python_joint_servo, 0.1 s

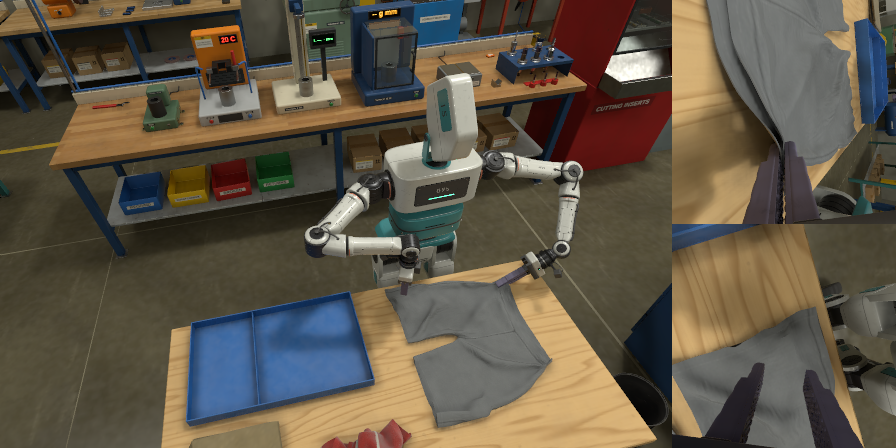R joints 88 54 -91 130 -87 87 14, 313 -181 131, -10 5 -99, -87 48 12, 44. L joints 62 76 -100 102 148 -48 -20, 347 210 42, -1 -84 -54, 0 -54 84, 4. Torso joints 402. Base. Camera 1160 -601 1386, -70 14 -70, 24 97 -4
right.servo_j([1.530, 0.947, -1.594, 2.270, -1.513, 1.517, 0.250])
right.gripper.move(0.044)
left.servo_j([1.080, 1.327, -1.751, 1.774, 2.587, -0.842, -0.345])
left.gripper.move(0.004)
torso.move(0.402)
base.move(0.000, 0.000, 0.000)

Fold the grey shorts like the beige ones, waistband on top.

right.servo_j([1.501, 0.956, -1.614, 2.277, -1.513, 1.535, 0.092])
left.servo_j([1.080, 1.327, -1.751, 1.774, 2.587, -0.842, -0.344])
left.gripper.move(0.005)
